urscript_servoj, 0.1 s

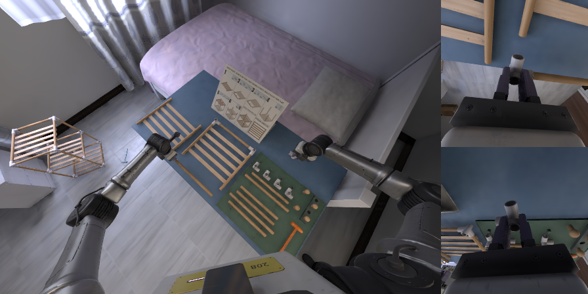R joints 17 67 -51 94 63 -57 72, 386 -464 113, 7 5 -100, -73 -68 -9, 20. L joints 37 30 -60 76 49 -79 -13, 513 218 88, -2 -1 -100, -78 -62 2, 20. Torso joints 531. Base. Camera 215 -10 874, 36 -6 -93, -17 -98 0
servoj([0.2911, 1.1617, -0.8878, 1.6492, 1.0912, -0.9959, 1.2557]) # right
rq_move(202) # right
servoj([0.6500, 0.5234, -1.0516, 1.3304, 0.8498, -1.3718, -0.2297]) # left
rq_move(202) # left
set_torso([0.531])
set_base([0.000, 0.000, 0.0000])

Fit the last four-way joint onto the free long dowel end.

servoj([0.2174, 1.1599, -0.8869, 1.8293, 0.9608, -0.9668, 1.4610]) # right
rq_move(255) # right
servoj([0.6502, 0.5236, -1.0511, 1.3299, 0.8513, -1.3721, -0.2306]) # left
rq_move(255) # left
set_base([0.000, 0.000, -0.0001])
